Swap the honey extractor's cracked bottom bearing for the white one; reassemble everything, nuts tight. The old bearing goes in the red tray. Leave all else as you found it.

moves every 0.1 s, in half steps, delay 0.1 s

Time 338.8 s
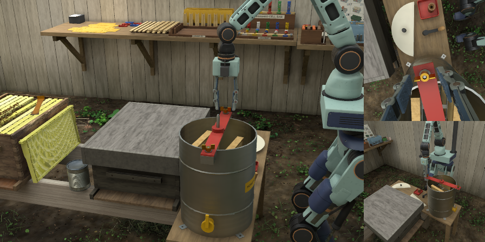C524 R534649633500600500600500500052e602525637

R499500497499380502500
R500500500499380502473
R502500501500382500500
R500500500500400500469
R498500499500444500500
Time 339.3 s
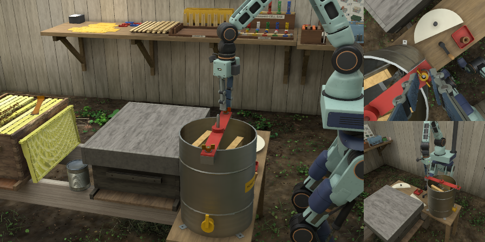C524 R534649633500600500538500593019e602526645

hold
hold
hold
R501500503500500500500
R501500503500518500500
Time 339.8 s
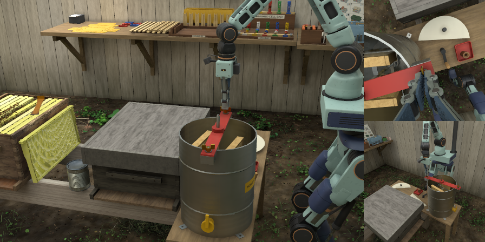C524 R534649632500600500531500595003e602526645

R501500503500564500500
R501500503501604498500
R501500503501620498500
R501500503501622498500
R501500503501622498500
